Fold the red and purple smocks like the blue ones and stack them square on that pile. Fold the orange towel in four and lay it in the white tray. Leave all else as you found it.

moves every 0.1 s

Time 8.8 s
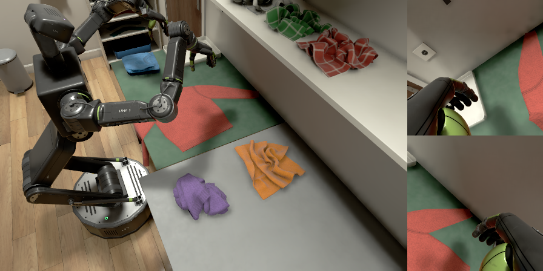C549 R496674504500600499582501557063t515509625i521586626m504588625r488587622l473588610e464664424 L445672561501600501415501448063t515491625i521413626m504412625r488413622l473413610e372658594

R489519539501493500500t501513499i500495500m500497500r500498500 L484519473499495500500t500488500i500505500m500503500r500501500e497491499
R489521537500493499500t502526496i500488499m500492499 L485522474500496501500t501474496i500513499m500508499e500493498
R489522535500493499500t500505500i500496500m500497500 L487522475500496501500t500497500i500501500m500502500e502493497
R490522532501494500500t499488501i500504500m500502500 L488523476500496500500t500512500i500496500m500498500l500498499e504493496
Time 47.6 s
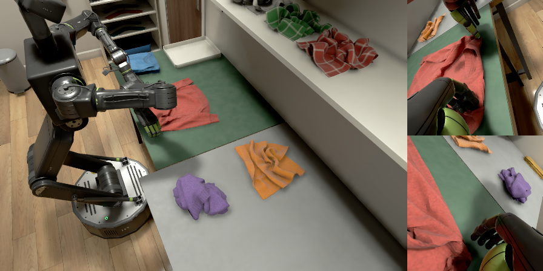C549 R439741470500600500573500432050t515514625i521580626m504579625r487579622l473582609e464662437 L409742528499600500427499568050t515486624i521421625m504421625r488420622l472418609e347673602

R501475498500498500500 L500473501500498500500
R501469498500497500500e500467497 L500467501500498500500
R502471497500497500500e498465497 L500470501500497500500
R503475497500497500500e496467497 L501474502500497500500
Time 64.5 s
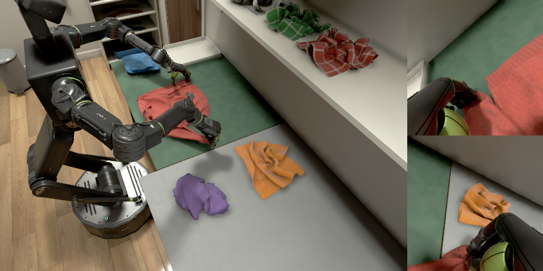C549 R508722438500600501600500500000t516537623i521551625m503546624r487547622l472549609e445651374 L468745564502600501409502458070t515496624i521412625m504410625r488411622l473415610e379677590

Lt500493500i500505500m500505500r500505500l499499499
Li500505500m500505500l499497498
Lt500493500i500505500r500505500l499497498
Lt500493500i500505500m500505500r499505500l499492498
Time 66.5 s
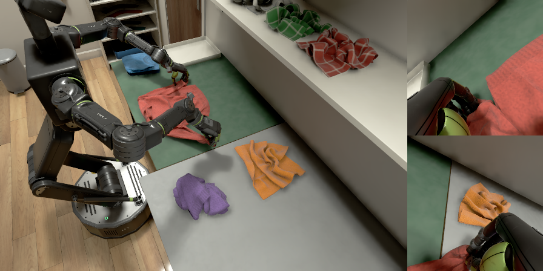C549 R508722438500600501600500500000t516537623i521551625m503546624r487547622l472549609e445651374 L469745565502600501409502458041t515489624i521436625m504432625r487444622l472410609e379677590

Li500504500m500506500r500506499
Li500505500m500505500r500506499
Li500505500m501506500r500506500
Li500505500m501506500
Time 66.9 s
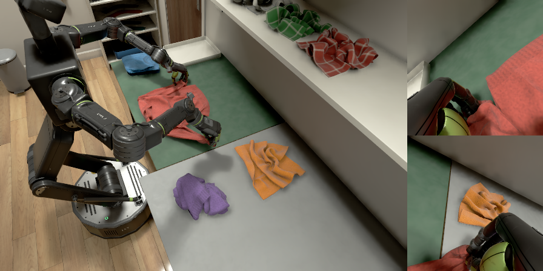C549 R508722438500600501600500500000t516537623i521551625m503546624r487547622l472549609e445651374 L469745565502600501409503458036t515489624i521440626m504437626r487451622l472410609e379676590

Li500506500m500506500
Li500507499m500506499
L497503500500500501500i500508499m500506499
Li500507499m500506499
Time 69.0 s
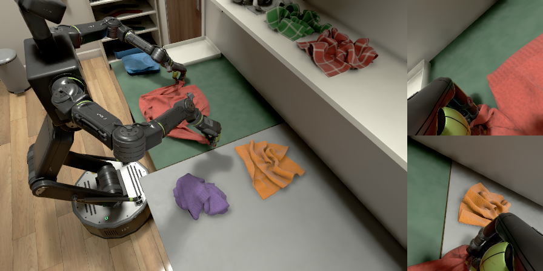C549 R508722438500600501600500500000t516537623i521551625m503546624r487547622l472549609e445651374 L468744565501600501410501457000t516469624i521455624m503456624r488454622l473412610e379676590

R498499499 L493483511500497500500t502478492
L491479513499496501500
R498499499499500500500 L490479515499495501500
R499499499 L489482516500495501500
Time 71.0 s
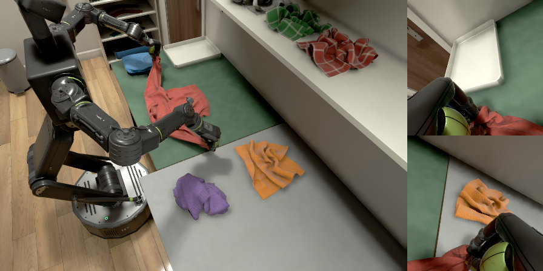C549 R508724434500600500600500500000t516537623i521551625m503546624r487547622l472549609e443652371 L432723594501600500435501424000t515469624i522455624m503456624r488454622l473412610e344664603

L495498501
R499499500
hold
hold
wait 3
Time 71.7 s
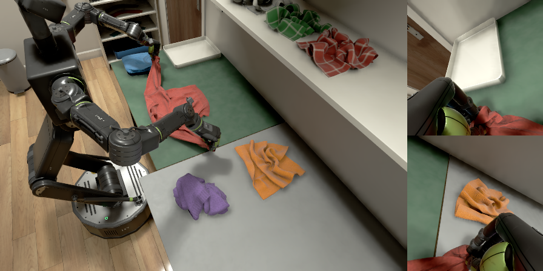C549 R508724434500600500600500500000t516537623i521551625m503546624r487547622l472549609e443652371 L431723594500600500436500424000t515469624i522455624m503456624r488454622l473412610e344663603

L500499501
hold
L499499500
hold
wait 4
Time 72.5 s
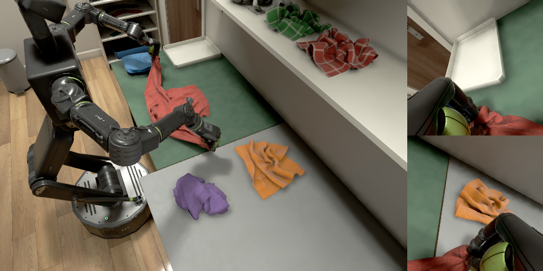C549 R508724434500600500600500500000t516537623i521551625m503546624r487547622l472549609e443652371 L431723594500600500436500424000t515469624i522455624m503456624r488454622l473412610e344663603

R495499498500501500500 L495499499500499499500
R491499496 L491499497
R486498493500502500500 L487500495500499500500
R483498491 L484500494500498500500
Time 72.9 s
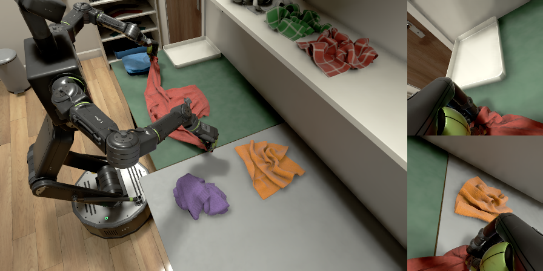C549 R504724432500600500600500498000t516537623i521551625m503546624r487547622l472549609e441653369 L428723593500600500437500423000t515469624i522455624m503456624r488454622l473412610e341664604

R482499490500502500500 L483500494500498500500
R482499490500502500500 L483501493500498500500
R482499491500502500500 L483501493500498501500
R482499490500502500500 L483501494499498501500
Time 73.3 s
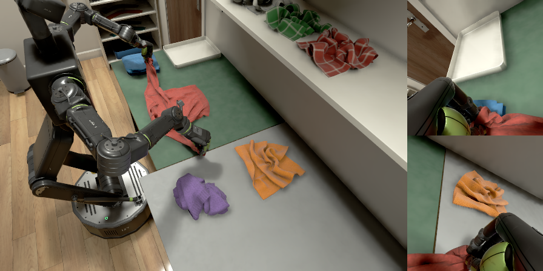C549 R497724428500600500600500496000t516537623i521551625m503546624r487547622l472549609e435655364 L421724590500600501439500421000t515469624i522455624m503456624r488454622l473412610e337664604

R482499490500502500500 L483500494499498500500
R482499491500502500500 L483500494500498500500
R484499492500502500500 L485500494500498500500
R486500492 L487501495500498500500
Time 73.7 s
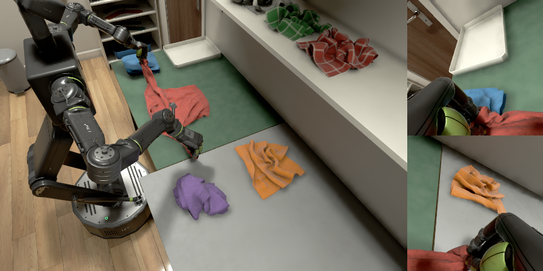C549 R489724424501600500600499492000t516537623i521551625m503546624r487547622l472549609e429657359 L414724588500600500442500419000t515469624i522455624m503456624r488454622l473412610e332664603

R489500494500501500500 L490500496
R493499496 L492500497
R496499498
hold
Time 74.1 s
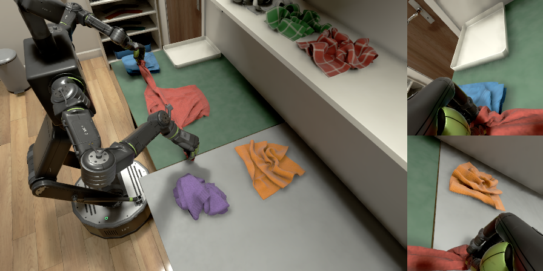C549 R486724422501600500600499492000t516537623i521551625m503546624r487547622l472549609e426658357 L411724587500600500442500418000t515469624i522455624m503456624r488454622l473412610e330663603

hold
hold
hold
R500496502 L503493498
R500494504 L508486496500501500500
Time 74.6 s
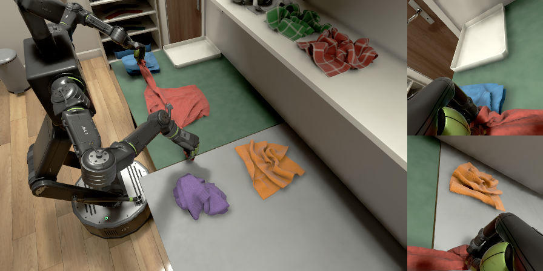C549 R486723422501600500600499492000t516537623i521551625m503546624r487547622l472549609e426658357 L412723586500600500442500418000t515469624i522455624m503456624r488454622l473412610e330663603

R501492506 L513480494500502500500
R502490508 L517476492500503500500e518491502
R502489509500499501500 L519476490500505500500
R501489510 L519477489500505500500
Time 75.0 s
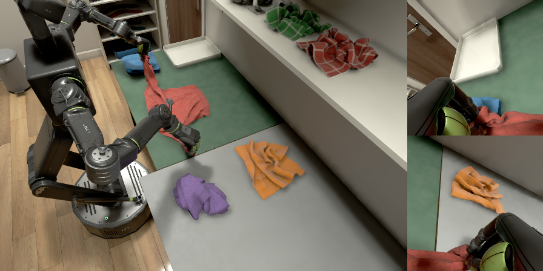C549 R487720426500600500600500492000t516537623i521551625m503546624r487547622l472549609e429657359 L420713582500600500438500422000t515469624i522455624m503456624r488454622l473412610e338661604

R501489510500499500500 L519480488500505500500
R501489510 L520482488500506500500
R501489511500499500500 L520485488500506500500
R501489511500498500500 L521489487500506499500
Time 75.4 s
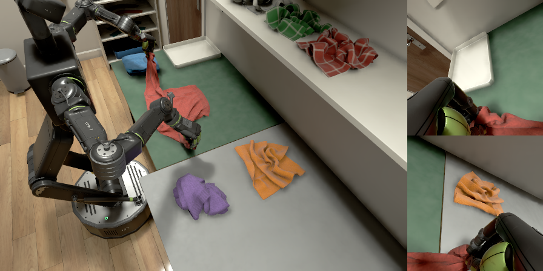C549 R488715431500600500600500494000t516537623i521551625m503546624r487547622l472549609e432655361 L429706577500600500431500428000t515469624i522455624m503456624r488454622l473412610e347659603

R501489512500498500500 L521492485500507499500
R501489512500498499500 L521494485500507500500
R500488514500498500500e509492507 L522495484500508500500
R500488514500497500500e510491510 L523496483500509499500
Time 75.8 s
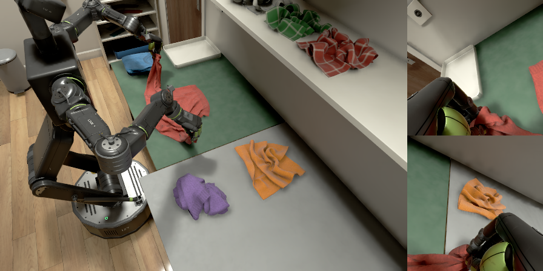C549 R489710437500600500600500497000t516537623i521551625m503546624r487547622l472549609e436652365 L439704570500600500423500436000t515469624i522455624m503456624r488454622l473412610e358658601

R500488515500497500500e509491508 L524496482500510499500
R499489515500497500500e509492509 L524496481500511500500
R500489515500497500500 L523497481500511500500
R500489515500497500500 L523497482500510499500
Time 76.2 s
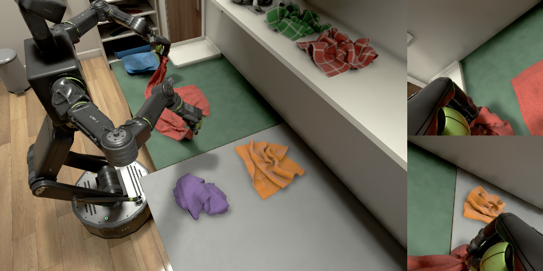C549 R489706443500600500600500502000t516537623i521551625m503546624r487547622l472549609e440649369 L450703561500600500414500450000t515469624i522455624m503456624r488454622l473412610e368658598

R500491515500497500500 L522498483500509499500e520497492
R500492514500497500500 L521500483500509499500
R500493514501496500500 L521502484500509499500
R500495513501496500500 L520506485499509500500
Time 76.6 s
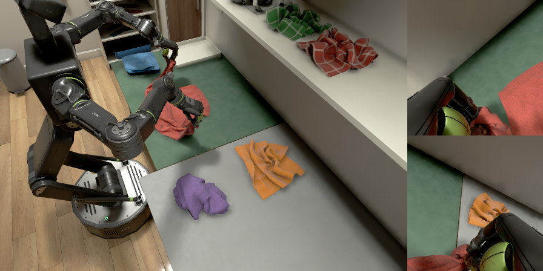C549 R490703449500600500600500508000t516537623i521551625m503546624r487547622l472549609e444646373 L460704554500600500407500462000t515469624i522455624m503456624r488454622l473412610e377658594

R500495513500497499500 L520511485499508500500
R500495513500497499500 L520515485500508499500
R500495513500496500500 L519518486500508499500
R500496513500496500500 L518520486500507499500
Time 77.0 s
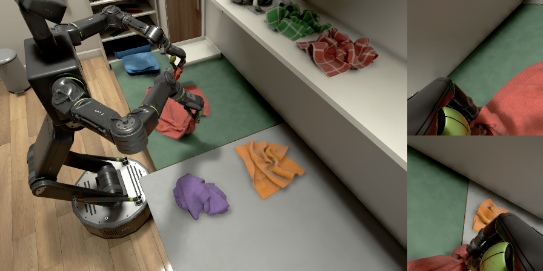C549 R490702455500600500599500513000t516537623i521551625m503545624r487547622l472549609e447645376 L470711547500600500403500474000t516469624i522455624m504456624r488454622l473412610e384662589

R500496513500496500500 L517522487500507499500
R500496512500497500500 L516522488500507499500e514509488
R500496513500497500500 L514521489500506499500
R500497513500497500500 L513521490500505500500
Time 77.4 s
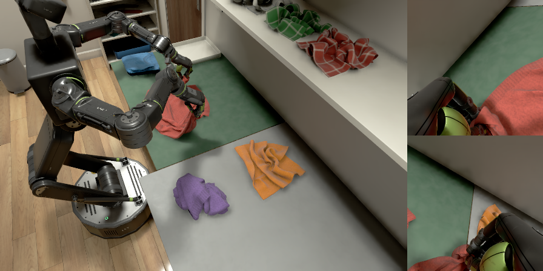C549 R491701461500600500598500518000t516537623i521551625m503545624r487547622l472549609e449643380 L477721542500600500401500483000t516469624i522455624m504456624r488454622l473412610e390666584

R499497513500497500500 L512522491500505500500
R499497513500497499500 L512522492500505499500
R499497514500497499500 L511524493500504499500
R499497513500497500500 L510525493500504499500
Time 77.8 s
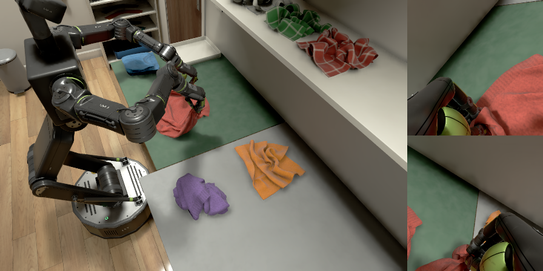C549 R491700466500600500597500522000t516538623i521551625m503545624r487547622l472549609e452642385 L483732538500600500400500490000t516469624i522455624m504456624r488454622l473412610e394672579

R499498512500497500500 L508523494500504499500
R499498510500498500500 L506520495500503500500
R499498508500498500500 L504515497e505506492
R499498505 L501511498500501499500e502503496
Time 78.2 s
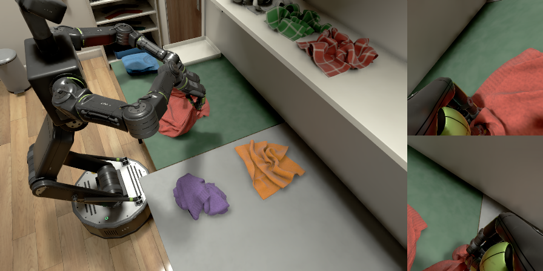C549 R492700470500600500597500526000t516538623i521551625m503545624r487547622l472549609e454641388 L486741536500600500400500494000t516469624i522455624m504456624r488454622l473412610e397677574

R498499503 L500504499
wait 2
L499499500
hold
Li498511494m501503498r500499500
Lt501488496i499501499m500494501r500495500l499498499
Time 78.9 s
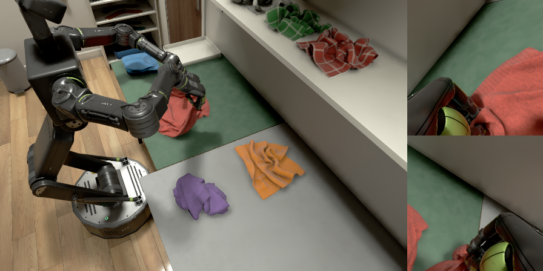C549 R491700471500600500597500526000t516538623i521551625m503545624r487547622l472549609e454641388 L486742536500600500400500495000t516469623i521454624m504456624r488454622l473412610e397677574

Lt500505500i501480503m498476503r498473503l500504500
Lt500519501i501465502m500468503r498471501l501507500
Lt500523502i500469500m501471500r499477500l500501499
Lt499516501m502483499r501490498
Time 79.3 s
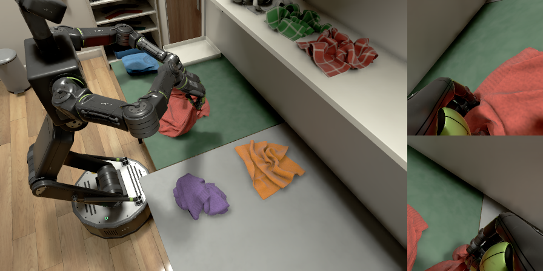C549 R491700471500600500597500526000t516538623i521551625m503545624r487547622l472549609e454641388 L486742536500600500400500495043t515483624i521424626m503426627r486426623l473419610e397677574

Lt500506500r501494499l500498499
Lt500501500r501494499l500499500
hold
hold
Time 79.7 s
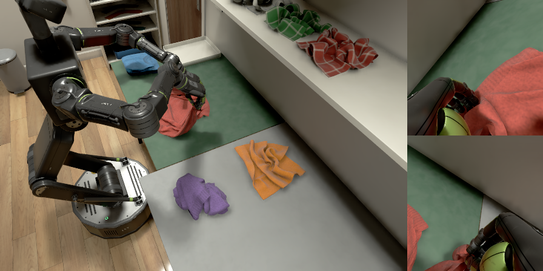C549 R491700471500600500597500526000t516538623i521552625m503545624r487547622l472549609e454641388 L486742536500600500400500495055t515488624i521418625m504419626r487418622l472416610e397677574

R499498501 L499498501
R499498503500499500500 L499492501
R499498505 L498484501
R499499508500498500500 L497476501
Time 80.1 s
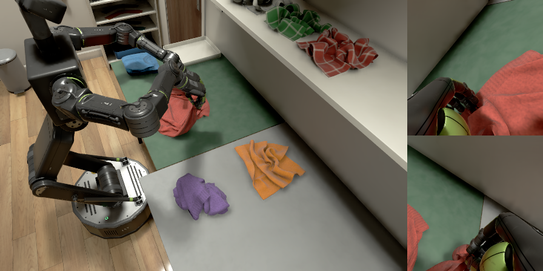C549 R492700472500600500596500527000t516538623i521552625m503545624r487547622l472549609e454641389 L486739536501600500400501495055t515488624i521418625m504419626r487418622l472416610e397676575

R499499511500497500500e504497510 L495471503
R499499513500497500500e505496513 L493471505
R499500515500497499500e505496513 L491474506499501501500
R499502518500497499500e506498514 L487475509500503501500
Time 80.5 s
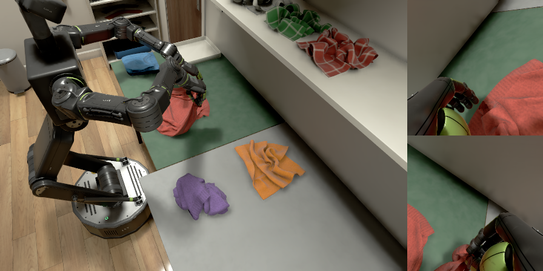C549 R492700477500600500595500531000t516538623i521552625m503545624r487547622l472549609e456639394 L484727538500600500400500495055t515488624i521418625m504418626r487418622l472416610e395670579

R499504520500497500500 L481476512500504500500
R499505522500497500500 L477477514500505500500
R500507523500497500500 L474478515499506500500
R500508523500496500500 L472480515499507500500
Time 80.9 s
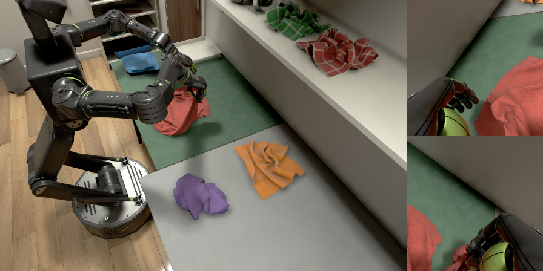C549 R492703486500600500594500535000t516538623i521552625m503545624r487547622l472549609e459640402 L475717544501600500400501503055t515488624i521418625m504418626r487418622l472416610e386665587

R500509523500496499500 L471482514500507501500
R500510522501496499500 L472483512500507501500e477489515
R500510521501496500500 L473485509500508500500e476489514
R500511520500496500500 L475488506500508500500e477494512
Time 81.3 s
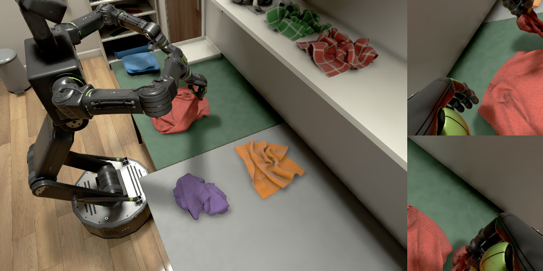C549 R493708496500600500591500541000t516538623i521552625m503545624r487547622l472549609e462642411 L463710549501600500401501514055t515488624i521418625m504418626r487418622l472416610e374660595

R500511520500497500500 L476491503499507501500
R500514519500497500500 L477492501499508501500
R501516519501496499500 L477492501500508500500
R501520517501496499500 L476492500500509500500
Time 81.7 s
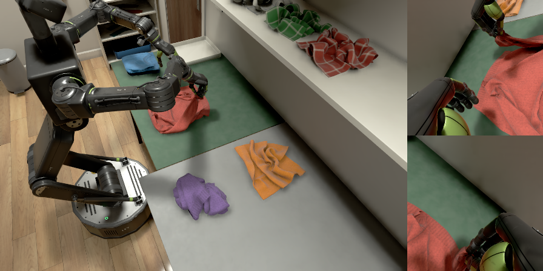C549 R493714506500600500589500546000t516538623i521552625m503545624r487547622l472549609e464646419 L452707550501600500403501526055t515488624i521418625m504418626r487418622l472416610e365659599

R501522517500496500500 L475492498500509501500
R501523517500496500500 L474493497500509501500
R501525517500496499500 L474494497500510500500
R501528517501496499500 L474495495500511500500
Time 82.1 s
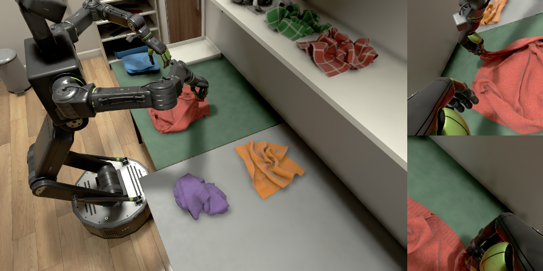C549 R494725514500600499586500552000t516538623i521552625m503545624r487547622l472549609e465652428 L441704550501600500408500540055t515488624i521418625m504418626r487418622l472416610e356659602

R501528516501496500500 L475495494499511500500
R501526514500497500500 L477496493499510501500
R501523512500497499500 L480498493500509501500
R500518508 L484499494500507500500
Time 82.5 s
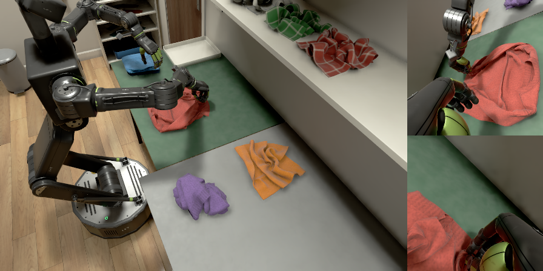C549 R495737521500600499583500556000t516538623i521552625m503545624r487547622l472549609e464660436 L431703547500600500416500554055t515488624i521418625m504418626r487418622l472416610e349659603

R500512505501498500500 L489499495500504500500
R500505502 L494498496
Le501496500
L500499499
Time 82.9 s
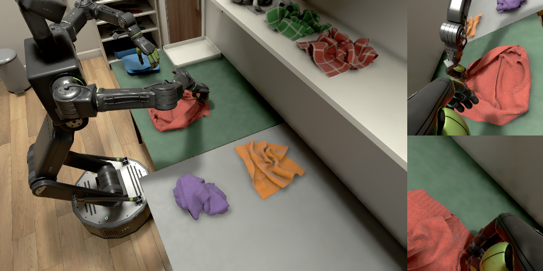C549 R495741522500600500582500558000t516538623i521552625m503545624r487547622l472549609e464663437 L428703546500600500418500557055t515488624i521418625m504418626r487418622l472416610e347658603

hold
hold
L500499499500501500500
R500499498
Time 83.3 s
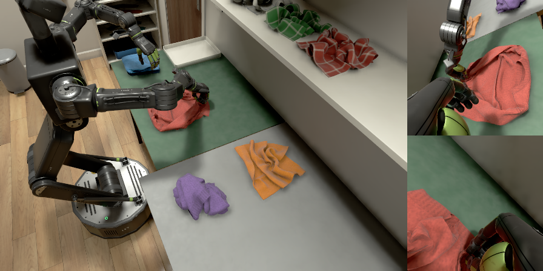C549 R495741522500600500582500558000t516538623i521552625m503545624r487547622l472549609e464663437 L428703547500600500418500558055t515488624i521418625m504418626r487418622l472416610e347658603

L499499498500500500500
R500498498
hold
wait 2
Rt501516494i500491496m502498499r500503501l499502501
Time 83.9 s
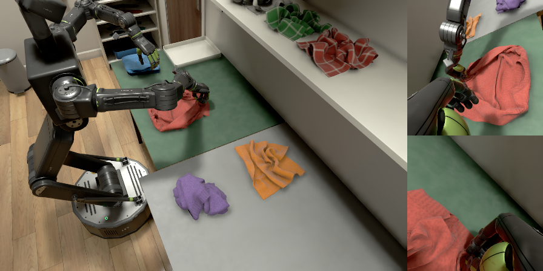C549 R495741522500600500582500558000t516538623i521552625m503545624r487547622l472549609e464663437 L428703546500600500418500557055t515488624i521418625m504418626r487418622l472416610e347658603

Rt500500499i500506500m500512501r499512501l497512502
Rt499481502i500521501m500530502r498531502l499529501
Rt498473502i499524501m500533501r499529501l501531499
Rt499476502i500523500m501523500r501518499l503521498
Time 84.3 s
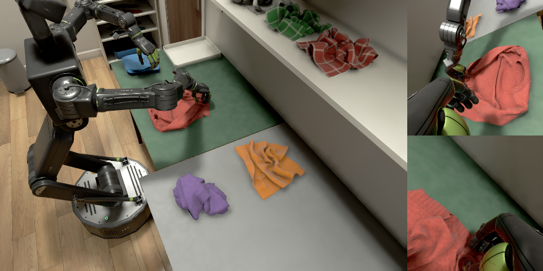C549 R495741522500600500582500558032t515523625i521569626m503572627r486573624l470575611e464663437 L428703546500600500418500557055t515488624i521418625m504418626r487418622l472416610e347658603

Ri500513499m501511499r502509498l502509498
Rl501503499
hold
hold
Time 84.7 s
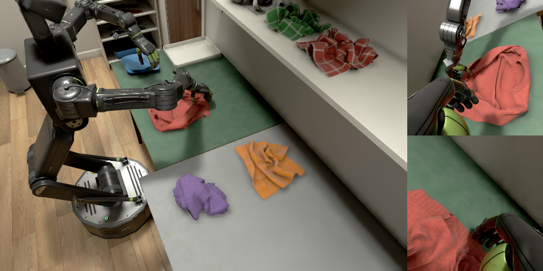C549 R495741522500600500582500558056t515511625i521582625m504582626r488582622l472584609e464663437 L428703546500600500418500557055t515488624i521418625m504418626r487418622l472416610e347658603

hold
R499495499
R499487498500499500500
R499478496500498500500
R498472493500498500500
